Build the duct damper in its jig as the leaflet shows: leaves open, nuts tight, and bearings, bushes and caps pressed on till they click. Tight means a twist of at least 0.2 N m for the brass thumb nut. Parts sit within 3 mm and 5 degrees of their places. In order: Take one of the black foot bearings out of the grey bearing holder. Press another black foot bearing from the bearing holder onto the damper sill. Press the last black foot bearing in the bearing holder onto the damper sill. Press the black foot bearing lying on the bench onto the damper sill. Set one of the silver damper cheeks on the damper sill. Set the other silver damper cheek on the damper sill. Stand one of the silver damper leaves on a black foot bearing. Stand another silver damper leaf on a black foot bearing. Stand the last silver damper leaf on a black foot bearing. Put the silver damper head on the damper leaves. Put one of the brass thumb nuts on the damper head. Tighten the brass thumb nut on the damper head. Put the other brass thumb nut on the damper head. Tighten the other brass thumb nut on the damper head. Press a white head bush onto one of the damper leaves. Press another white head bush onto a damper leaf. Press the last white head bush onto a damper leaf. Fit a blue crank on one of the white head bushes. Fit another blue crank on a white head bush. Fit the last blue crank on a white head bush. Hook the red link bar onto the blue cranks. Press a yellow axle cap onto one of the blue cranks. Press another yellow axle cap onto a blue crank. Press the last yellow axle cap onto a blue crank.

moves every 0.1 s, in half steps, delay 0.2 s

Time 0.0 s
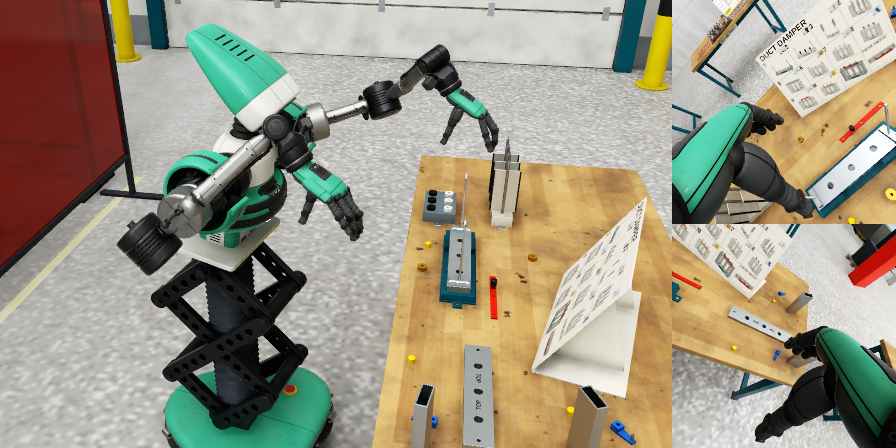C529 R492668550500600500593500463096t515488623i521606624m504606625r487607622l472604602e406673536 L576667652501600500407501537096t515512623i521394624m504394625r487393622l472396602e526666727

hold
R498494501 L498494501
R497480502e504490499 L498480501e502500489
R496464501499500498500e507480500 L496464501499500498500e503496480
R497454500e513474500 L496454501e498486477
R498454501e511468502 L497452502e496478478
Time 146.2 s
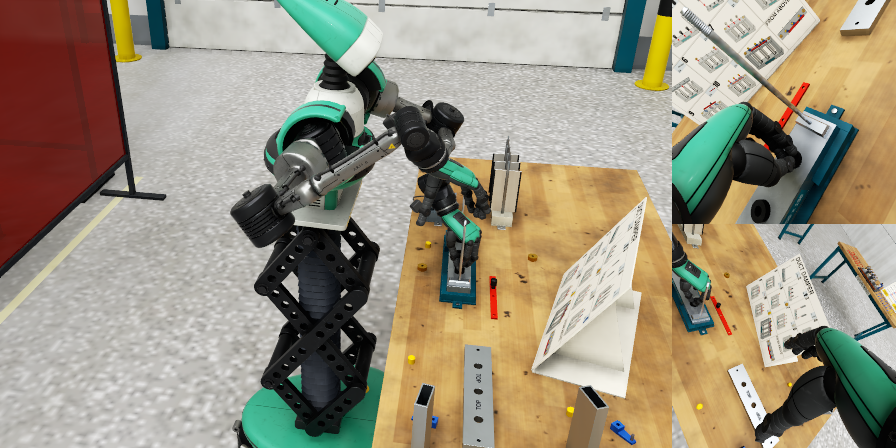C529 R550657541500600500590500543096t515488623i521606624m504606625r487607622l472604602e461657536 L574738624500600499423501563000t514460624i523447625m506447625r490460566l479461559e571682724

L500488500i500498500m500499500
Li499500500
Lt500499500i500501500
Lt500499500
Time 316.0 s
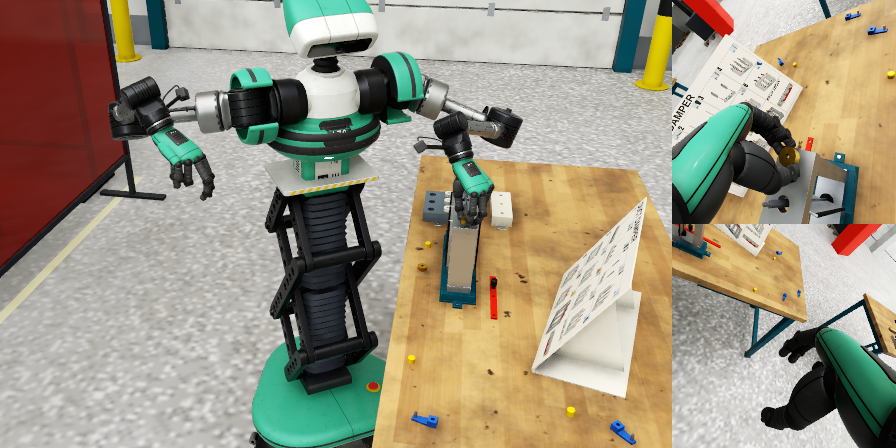C529 R417665583500600500585500447068t515505624i524588625m506588625r491540566l479539559e364657661 L572697610500600499460501592018t516472625i524439626m506438625r490457556l478458551e607675700

L500500503498604501500t500485496i498507498m500506498
L500500503500612503500t500485496i498508498m500508497r500500499
L500498500500612503500
L500498500498614504500i498510497
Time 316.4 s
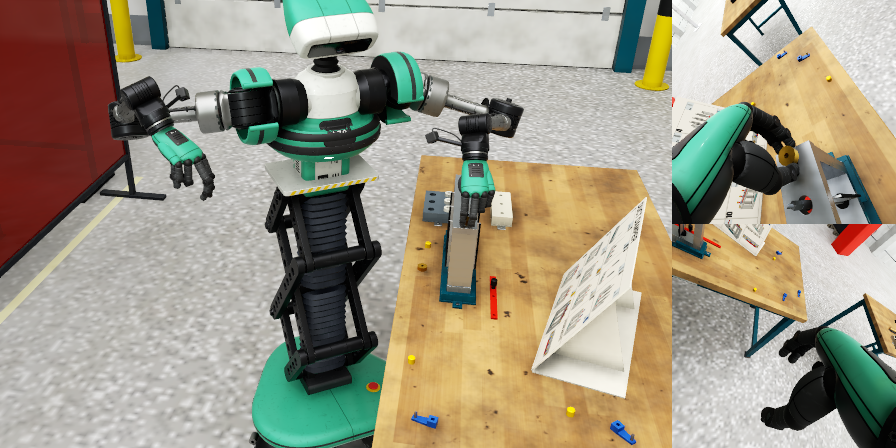C529 R417665583500600500584500447068t515505624i524588625m506588625r491540566l479539559e364657661 L572698610500600500524500597018t516470624i524438626m506437626r490457556l478458551e609671709

L498498501498618504500
L498498501498620501500
L498496501498620501500e471502402
L498496501500606503500
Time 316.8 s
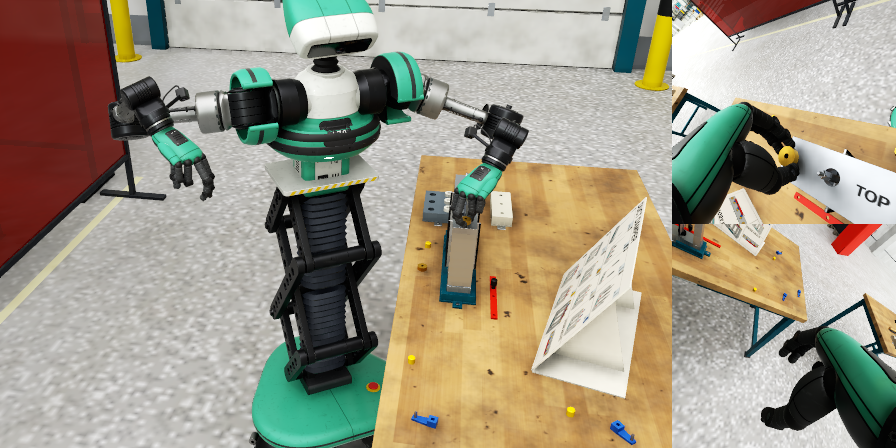C529 R417665583500600500585500447068t515505624i524588625m506588625r491540566l479539559e364657661 L572698610499600500593501536018t515470625i523439626m506438625r490457556l478458551e606675697

L498496501500584500500
L500494503500550500500
L500494503500520500500
hold
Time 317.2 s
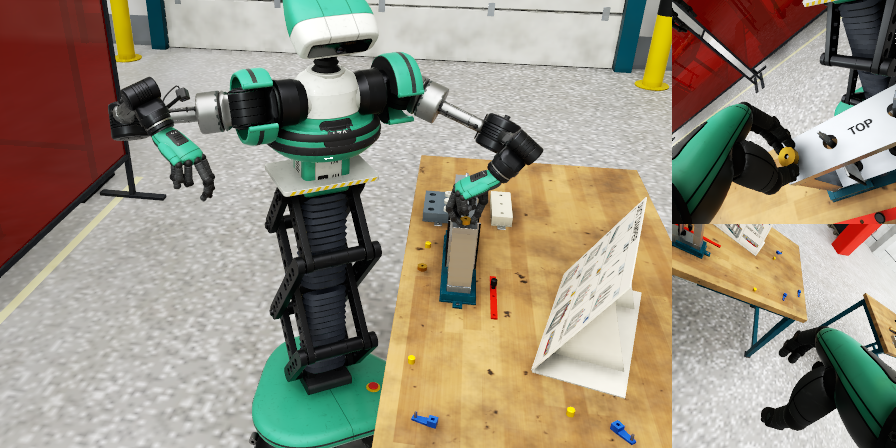C529 R417665583500600500585500447068t515505624i524588625m506588625r491540566l479539559e364657660 L572698610498600501599502486018t515471625i523439626m506438626r490457556l478458551e600674681

Li499507498
L500498503500500500500
hold
hold
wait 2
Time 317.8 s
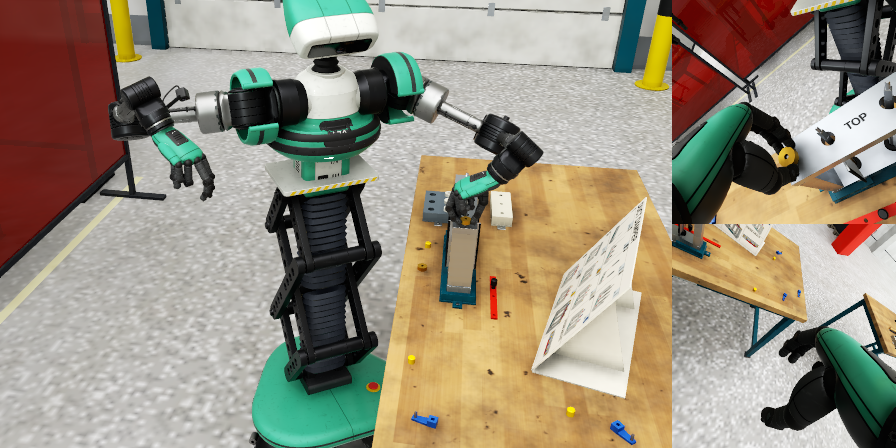C529 R417665583500600500585500447068t515505624i524588625m506588625r491540566l479539559e364657661 L572698610498600501599502484019t515472625i524439626m506438626r490457556l478458551e600674681

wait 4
Lt501491498i499505499m500505498
Lt500498500i500501500m500501500
Lt500501500i500499500m500499500
Lt500501500i500498500m500498500
L500500500t500501500i500498500m500498500
Lt500502500i500497500m500497500
Lt500504499i500494499m500495499r500502502l500501502
Lt501503499r500501504l500501503
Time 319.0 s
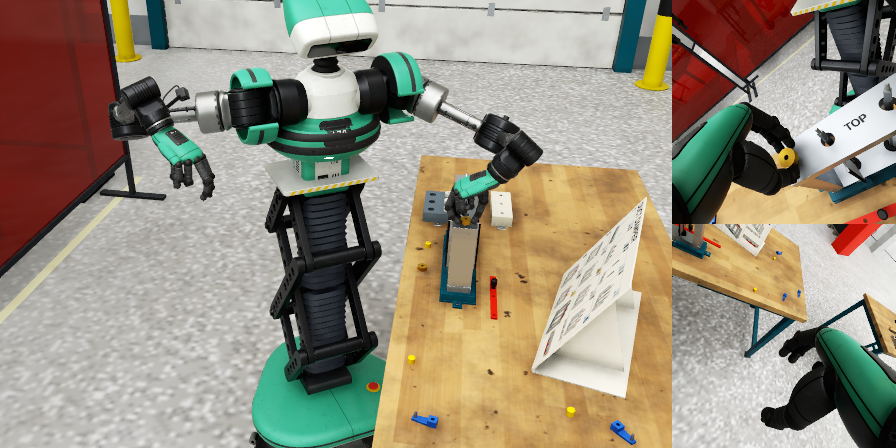C529 R417665583500600500585500447068t515505624i524588625m506588625r491540566l479539559e364657661 L572697610498600501599502484024t514474625i524436626m506435626r490457556l478458551e600674681

Lt501500500m500498500r500503505l501502506
L501500502r500501506l500501504
Lt500499500r500500504
Lr500499503l500500502
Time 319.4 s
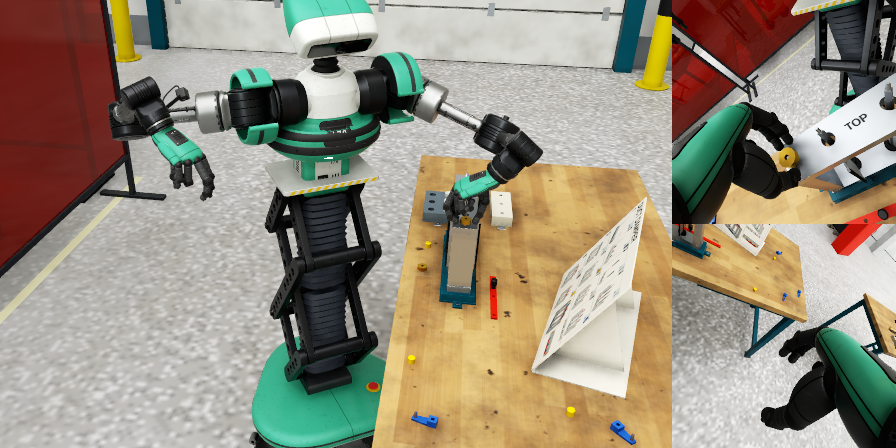C529 R417665583500600500585500447068t515505624i524588625m506588625r491540566l479539559e364657661 L572698610498600501599502484030t515476625i524431625m506431625r490460562l479460556e600674681

L500498500500490500500r500500502
L498498501499466498500r500500502
L498498501499438498500l501500501
L500498503500412500500r500500501
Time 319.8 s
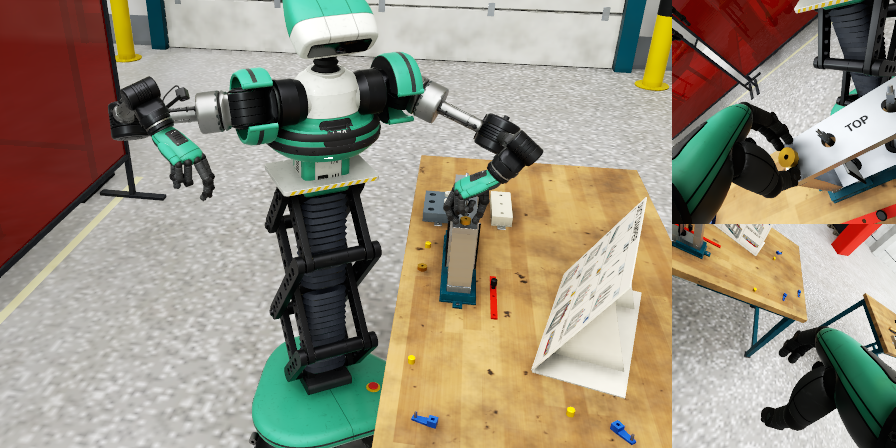C529 R417665583500600500585500447068t515505624i524588625m506588625r491540566l479539559e364657661 L571697610499600501600501495029t515475624i524431625m506431626r490459565l478460558e601674683

L501498502500394500500l500500501
L501500502500388500500
L498500501500388500500
L497500500500390500500
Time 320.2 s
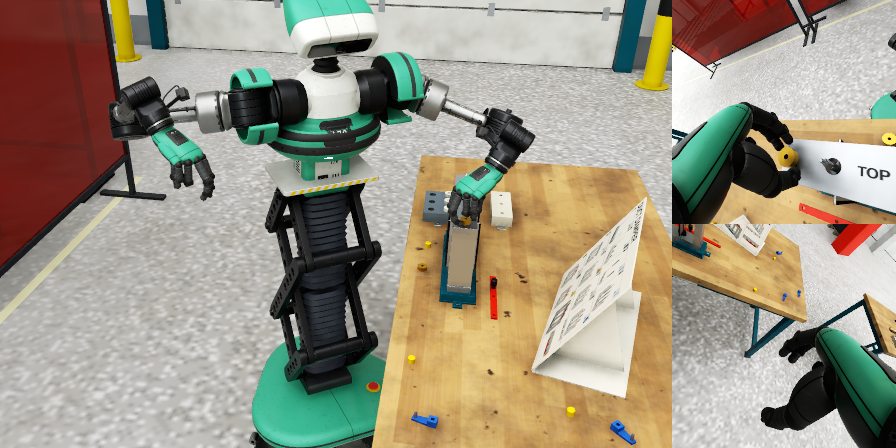C529 R417665584500600500585500447068t515505624i524588625m506588625r491540566l479539559e364657661 L572697611499600500571501570030t515475624i524431625m506431626r490459566l478461559e607674701

L497500500500390500500
L497500500499390498500
L499500498500388497500e498500474
L500498497500386497500
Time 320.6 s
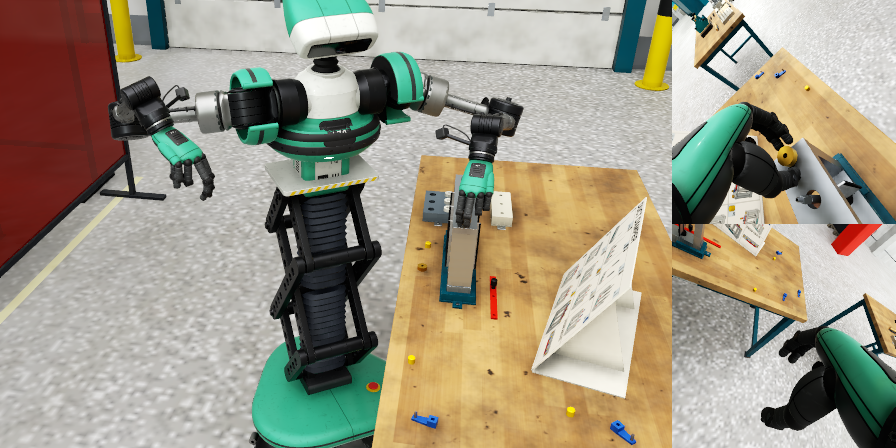C529 R417665584500600500585500447068t515505624i524588625m506588625r491540566l479539559e364657661 L571697611499600499509501600030t515475624i524431625m506431626r490459566l478460559e609672709

L500498497500386497500
L499498498500386497500
L499498498502392496500t500496500i500503500m500504500e466500398
L497498500502414496500t500490500i500508500m500506500e487438420
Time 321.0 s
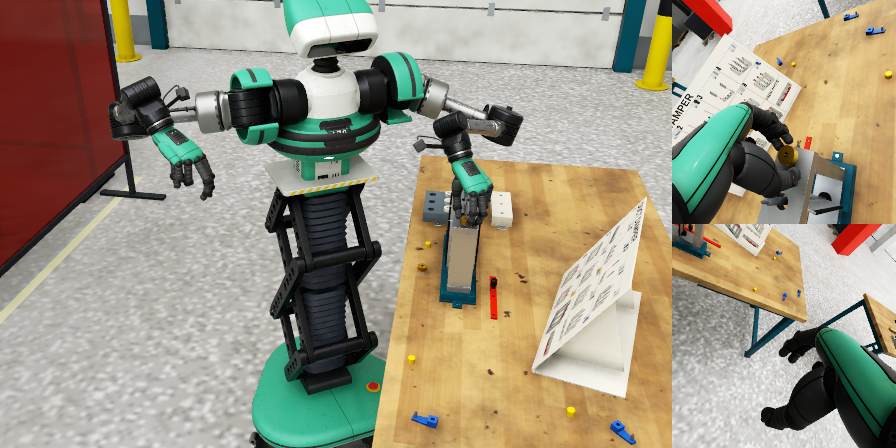C529 R417665583500600500585500447068t515505624i524588625m506588625r491540566l479539559e364657660 L571697610499600498425501566029t515475624i524431625m506431626r490459566l478460559e605676694

L500498500502438496500t500495500i500510500m500506500e502398446
L502498503503464498500t500496500i500499500m500501499e499430468
L502498503t501496498i499501499m500503498
Lt502490497i499503499m500505498r500500498l501500499
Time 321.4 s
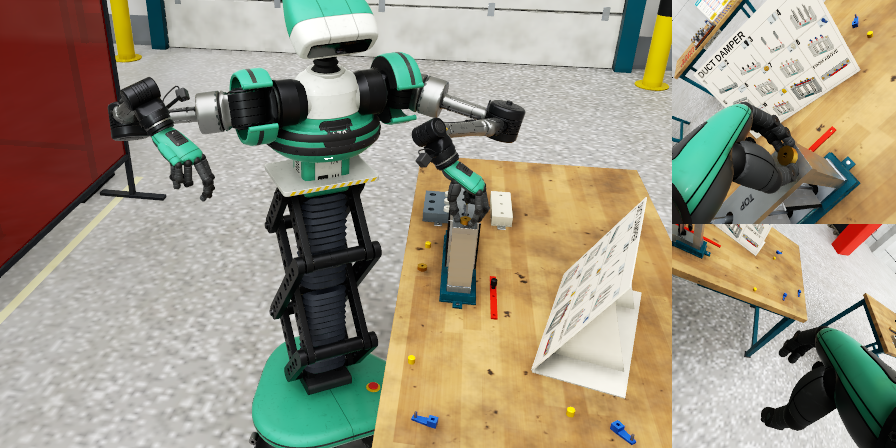C529 R417665583500600500585500447068t515505624i524588625m506588625r491540566l479539559e364657660 L571697610501600499406502533021t515471625i524436626m506435626r490459566l478460559e603662682

L501498502500504500500t502486496i499508498m500507498r500500497l501500497e501494502
L501498502500526500500t501486496r500500497e515474524
L500500500500554500500t501486496m500507498r500500497l501500498
L500500500500584503500r500500497l500500498
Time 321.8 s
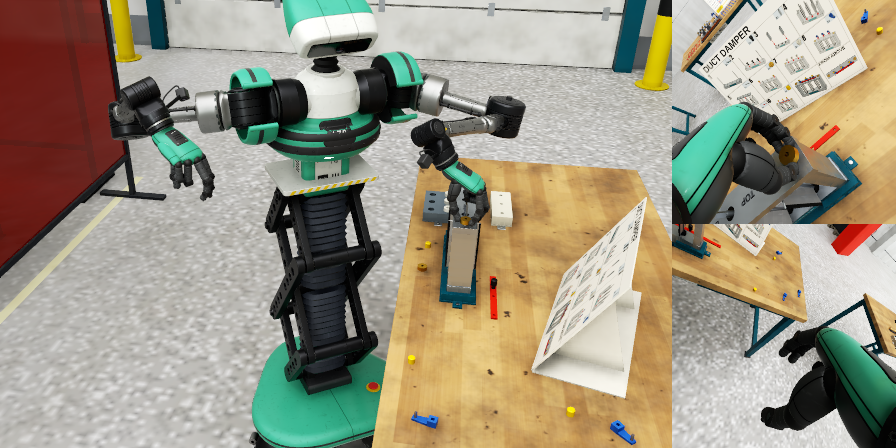C529 R417665583500600500585500447068t515505624i524588625m506588625r491540566l479539559e364657661 L571697610501600499410501545018t516469624i524436625m506436625r490460563l479460556e604659683

L500500500500606503500t500488496i499506498m500505498r500500497l500500498
L500500500500614503500t501489497m500504498r500500497l500500498
L500500500498616501500t501488496m500505498r500499497l500499498
L499500498497610502500t501487496i499507498l500499498
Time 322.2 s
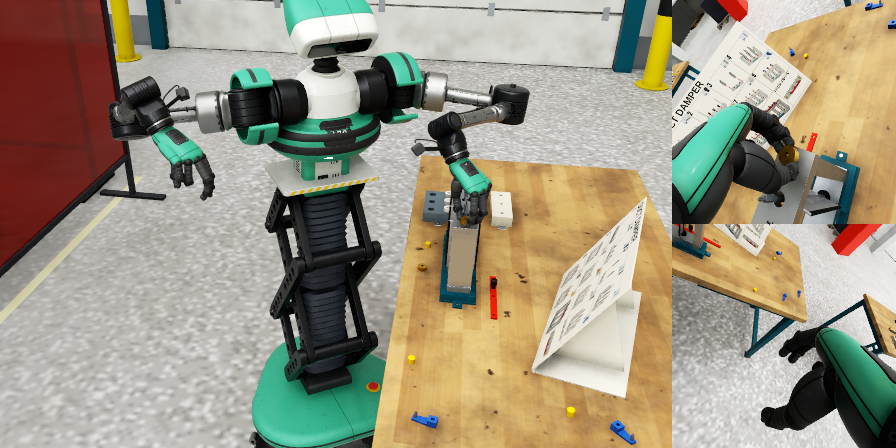C529 R417665584500600500585500447068t515505624i524588625m506588625r491540566l479539559e364657660 L571697610501600500456500590018t515469624i524436625m506436625r490460560l479460554e611658702

L499500498498602504500t501486496m500506498r500499498l500499498
L499500498498598504500
L499500498498596504500r499499498l500499499e499502488
L499500498500600503500
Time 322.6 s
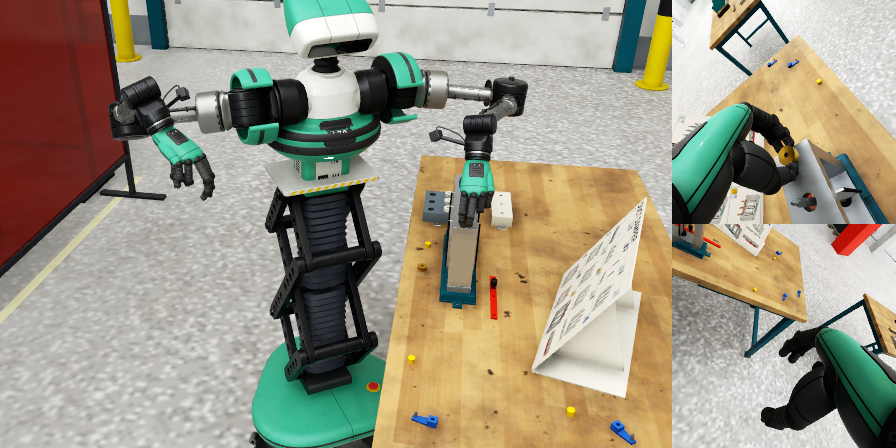C529 R417665584500600500585500447068t515505624i524588625m506588625r491540566l479539559e364657660 L572698610499600499540501592018t515470624i524436625m507437625r490459557l478459552e612658711

L499500498498608501500
L497500500498614501500
L497500500500618503500
L497500500501618502500e466500395
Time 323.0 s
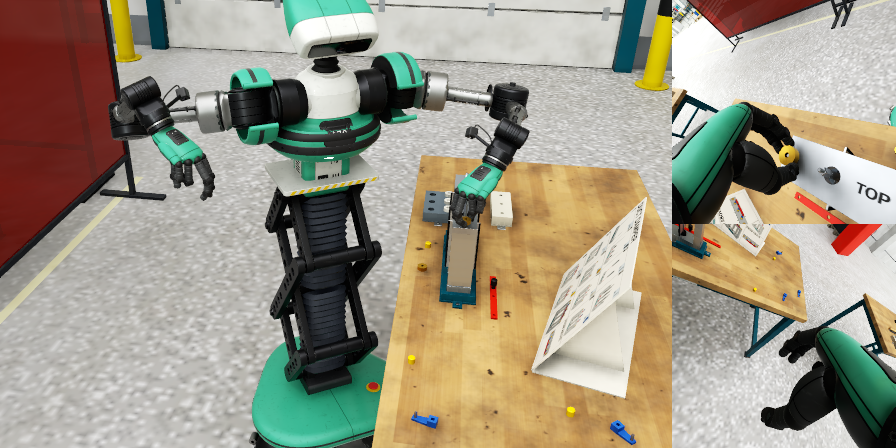C529 R417665583500600500585500447068t515505624i524588625m506588625r491540566l479539559e364657661 L572698610499600499589501546018t515470624i524436625m507437625r490458556l478458551e610660699

L497500500500618500500
L497500500502612499500e452486403
L498500501502592499500
L498498501502566499500e469476448
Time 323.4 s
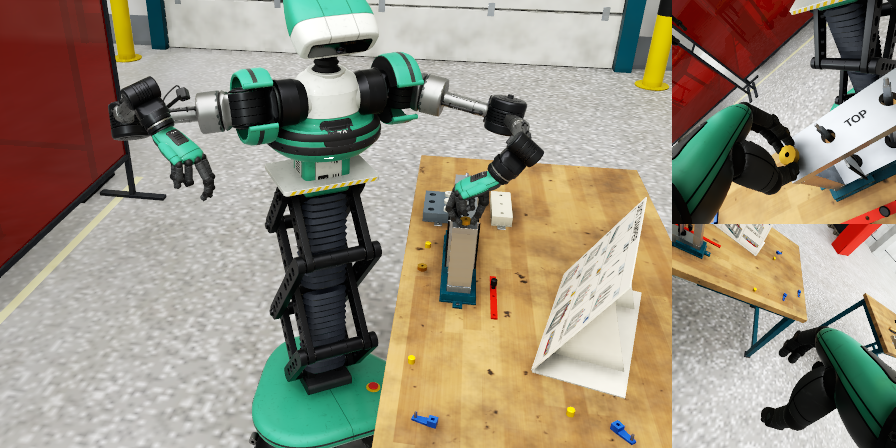C529 R417665583500600500585500447068t515505624i524588625m506588625r491540566l479539559e364657660 L572698610498600500590502456018t516470624i524436625m507437625r490458556l478458551e602660678

L500498503500536497500
Lt499485496m499504499r500499500
Lt499486496m499503499
L500500503502500499500
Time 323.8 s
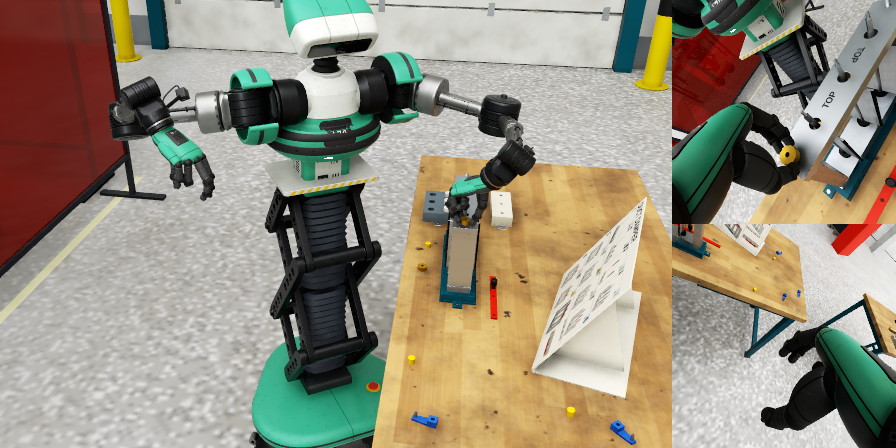C529 R417665583500600500585500447068t515505624i524588625m506588625r491540566l479539559e364657661 L572698610498600501578502437018t516470624i524436625m506437625r490458556l478458551e598657672

Lt500491497i499504499m500502499
Lt500498500i500501500m500501500
Lt500501500i500499500m500499500
Lt500501500i500498500m500498500
Lt500501500i500498500m500497500
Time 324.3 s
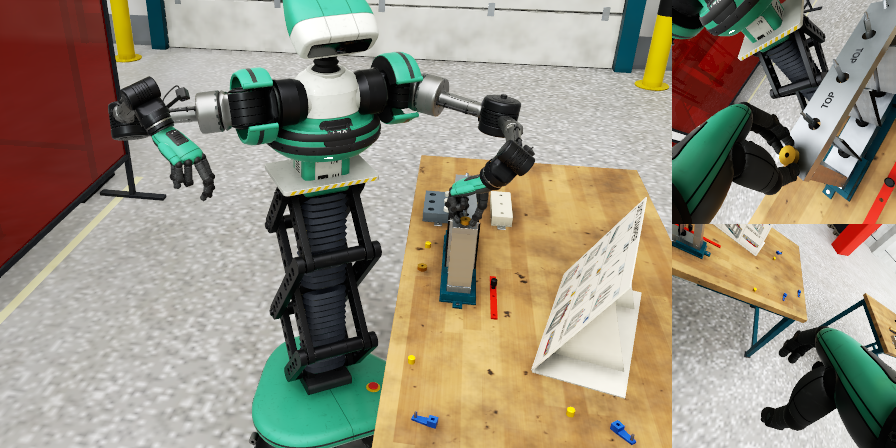C529 R417665583500600500585500447068t515505624i524588625m506588625r491540566l479539559e364657661 L571698610499600501578502437020t516471625i524435625m506437625r490457556l478458551e598657671

Lt500502500i500497500m500497500
Lt500503500m500497500
Li500499500
Lm500498500r500501502l500501501
Lr500500504l500500503
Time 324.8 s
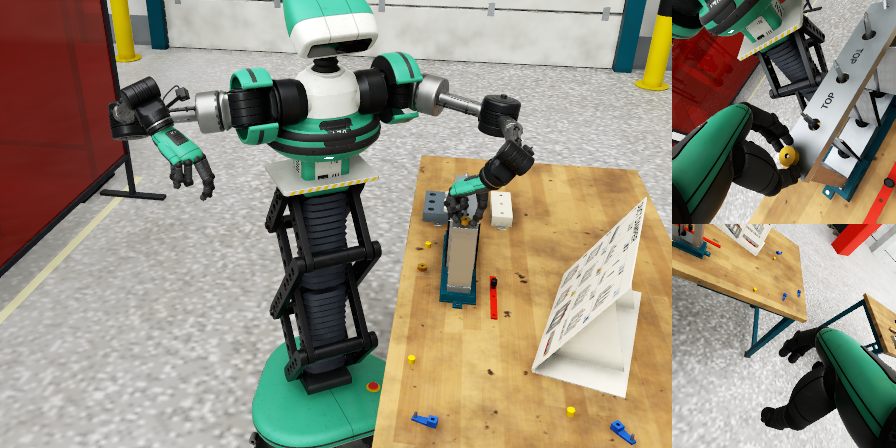C529 R417665583500600500585500447068t515505624i524588625m506588625r491540566l479539559e364657661 L571698610499600501578502437028t516475625i524432625m506432625r490457556l478458551e598657671

Li500499500r500501504l500501503
Lr500503504l501502506
L502498499500492500500r500502504
L500498500500470500500r500502503l500500503
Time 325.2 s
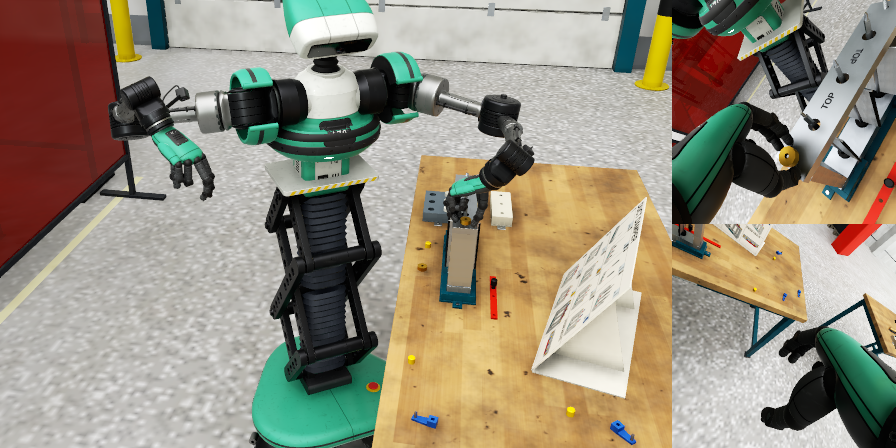C529 R417665583500600500585500447068t515505624i524588625m506588625r491540566l479539559e364657661 L572698610499600501578502437029t516475625i524431625m506431625r490459561l478460555e598657671

L501500502500444500500t499500500r500500502l500500502
L501500502500418500500r500500502e539502566
L501498502500400500500
L500498503500392500500
